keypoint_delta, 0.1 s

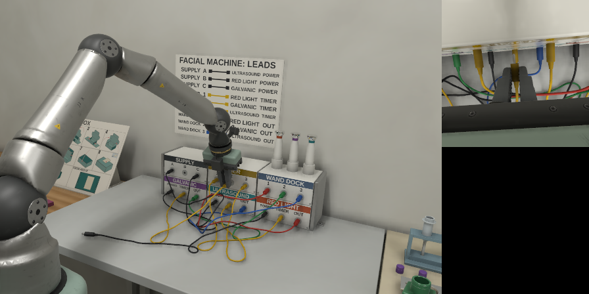R 33 396 1102, 16 94 30, 89 -1 -45, 10. Base. Camera 509, 1 25 97, 100 -4 0

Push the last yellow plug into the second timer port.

R503501505509500496491500506
